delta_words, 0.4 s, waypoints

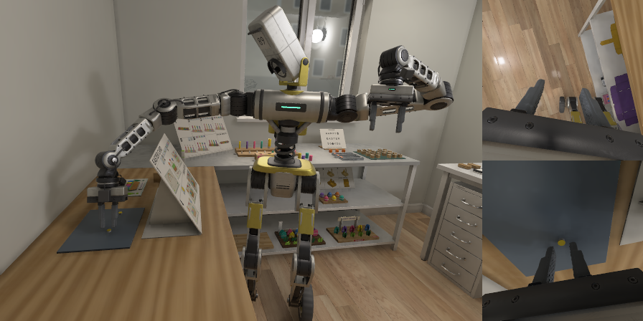R -418 460 753, 5 95 -30, 99 1 17, 24. L 430 112 761, -11 94 -32, -95 0 31, 60. Base. Camera 495, 1 29 96, 100 -4 0

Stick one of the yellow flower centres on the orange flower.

R down 12 tipright 1 L near 1 B500500500
